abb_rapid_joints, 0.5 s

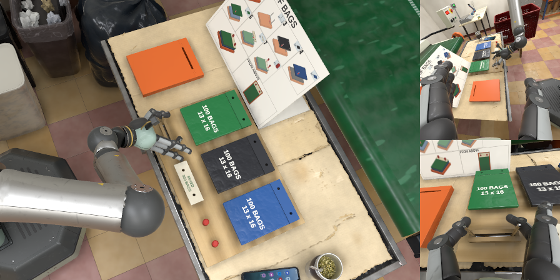R joints 92 42 -147 121 27 -74 -162, 578 -227 838, 86 -10 -49, -13 -99 -2, 65, tips 0 -46 145, 23 91 139, 0 38 147, -23 91 139. L joints 72 56 -52 94 -65 41 121, 566 139 1129, 2 -91 -41, -93 14 -35, 126, tips 0 76 145, 23 -74 147, 0 -74 147, -23 -74 147. Torso joints 701. Base. Camera 281 -616 2013, 29 24 -93, 82 -55 12
T_ROB_R: MoveAbsJ [91.7,42.3,-146.5,120.6,27.3,-73.5,-161.8], vmax, fine, tool0;
T_ROB_R: g_MoveTo 65.5;
T_ROB_R: Set_thumb [0.0,-45.5,145.2];
T_ROB_R: Set_index [23.0,90.7,138.8];
T_ROB_R: Set_middle [0.0,37.7,146.5];
T_ROB_R: Set_ring [-23.0,90.7,138.8];
T_ROB_L: MoveAbsJ [72.5,55.8,-52.2,94.2,-65.5,40.8,121.2], vmax, fine, tool0;
T_ROB_L: g_MoveTo 126.1;
T_ROB_L: Set_thumb [0.0,75.7,144.9];
T_ROB_L: Set_index [23.0,-74.1,146.5];
T_ROB_L: Set_middle [0.0,-74.1,146.5];
T_ROB_L: Set_ring [-23.0,-74.1,146.5];
Set_torso [700.8];
Set_base [0.0,0.0,0.0];

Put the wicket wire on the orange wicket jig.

T_ROB_R: MoveAbsJ [91.7,47.5,-139.7,124.1,19.5,-74.0,-162.0], vmax, fine, tool0;
T_ROB_R: g_MoveTo 50.7;
T_ROB_R: Set_thumb [0.0,-42.4,145.2];
T_ROB_R: Set_index [23.0,95.0,135.1];
T_ROB_R: Set_middle [0.0,32.5,146.5];
T_ROB_R: Set_ring [-23.0,95.0,135.1];
T_ROB_L: MoveAbsJ [72.4,55.8,-52.2,94.3,-65.5,40.8,121.2], vmax, fine, tool0;
Set_base [-0.1,0.1,0.0];
